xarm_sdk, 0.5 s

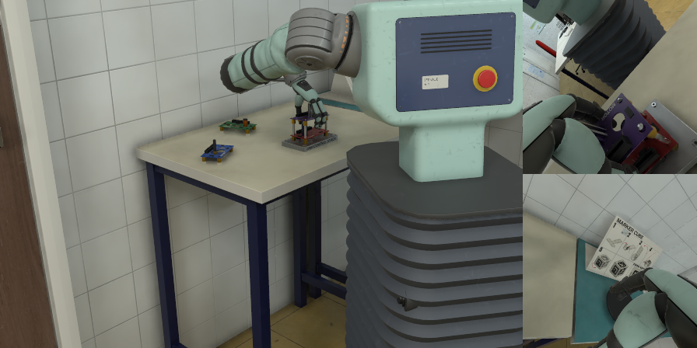R 466 -115 342, 0 0 -100, 100 0 0, 81, tips 13 -10 103, 18 89 104, 3 90 105. L 494 157 60, 2 -4 -100, 79 61 -1, 48, tips 13 -10 105, 19 -69 105, 5 -71 105. Base. Camera -1173 511 563, 93 -12 -36, -14 -99 -3
right.set_servo_cartesian([466.2, -115.5, 342.2, -179.8, 0.0, 90.0])
right.set_gripper_position(850)
right.move_thumb(12.6, -10.4, 103.3)
right.move_index(17.8, 89.0, 104.3)
right.move_middle(3.4, 89.6, 105.3)
left.set_servo_cartesian([493.5, 157.4, 60.0, -179.4, 2.6, 127.7])
left.set_gripper_position(502)
left.move_thumb(12.7, -9.9, 104.6)
left.move_index(19.3, -69.4, 105.4)
left.move_middle(5.0, -70.8, 104.7)
base.move(0.0, 0.0, 0.0)

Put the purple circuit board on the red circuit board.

right.set_servo_cartesian([466.1, -115.7, 342.3, -179.9, 0.0, 90.0])
left.set_servo_cartesian([493.6, 157.3, 48.3, -180.3, 4.1, 127.6])
left.set_gripper_position(618)
left.move_thumb(12.8, -2.2, 104.6)
left.move_index(19.9, -76.8, 105.4)
left.move_middle(4.9, -77.0, 105.3)
base.move(0.0, 0.1, 0.0)
